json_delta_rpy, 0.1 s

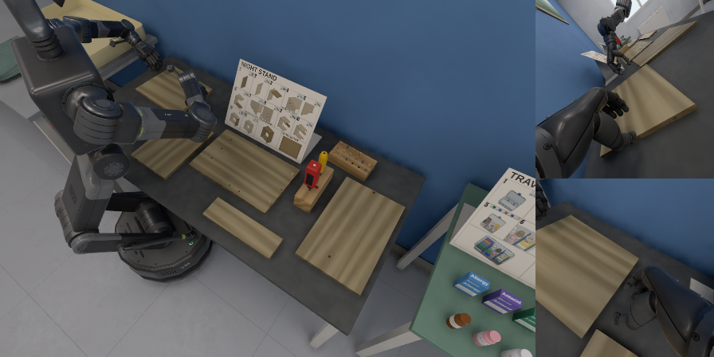R 401 198 60, -31 23 -92, 87 46 -18, 32, tips 15 15 124, 15 79 125, 6 44 74, -10 40 66, -22 39 60. L 343 520 64, 9 -33 -94, -25 91 -34, 40, tips 15 -20 124, 21 -75 126, 4 -74 125, -12 -75 122, -28 -77 109. Base. Camera 46 -932 1050, 33 46 -83, 82 -57 0

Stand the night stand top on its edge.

{"right": {"position": {"x": -0.2, "y": 1.5, "z": -8.7}}, "left": {"position": {"x": 0.3, "y": -1.5, "z": -7.3}}}
